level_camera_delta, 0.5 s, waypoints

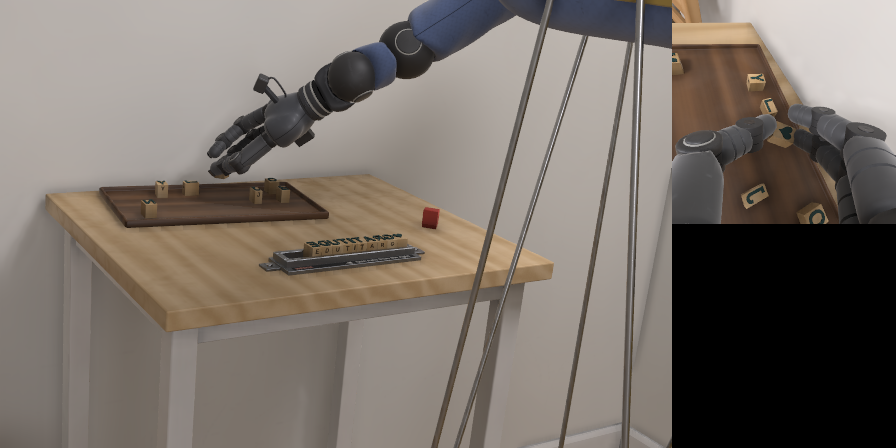R -150 407 1635, -75 62 21, 4 -27 96, 13, tips 0 -19 176, 15 13 176, -15 20 179. Base. Camera 1273, 3 29 96, 100 -9 0

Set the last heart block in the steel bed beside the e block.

R582479332499448501487t500506498i500500500m500491497 B500500500
